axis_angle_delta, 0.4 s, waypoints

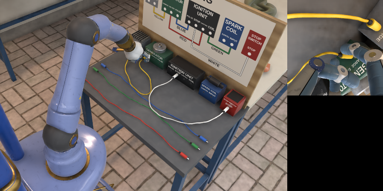R 624 170 30, 55 0 -83, 83 0 55, 29, tips 0 28 102, 16 10 147, -17 9 147. Base. Camera -163 -535 910, 52 44 -73, 69 -72 5

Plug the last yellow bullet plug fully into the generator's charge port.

gripper: 0.2; thumb: 0.0 0.0 0.0; index: -1.3 -0.8 -0.3; middle: 1.3 -0.7 -0.2
base: 0.0 0.0 0.0
